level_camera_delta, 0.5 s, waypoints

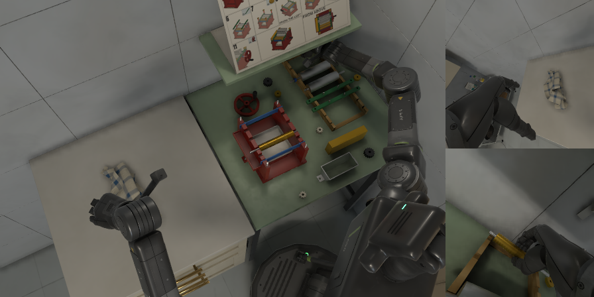R 273 1289 1013, -14 95 27, -45 -30 84, 16, tips 16 31 124, 23 63 125, 2 61 125, -10 40 61, -21 39 55. L -275 942 255, 0 100 0, 89 0 -45, 96, tips 15 12 123, 21 -106 124, 4 -106 125, -13 -107 122, -28 -104 102. Base. Camera 1329, -3 91 42, 100 3 0

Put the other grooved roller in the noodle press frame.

R500495499499498500485t499517495i500492498m503492497r500500497l500502497 L500500500500500500500 B500500500
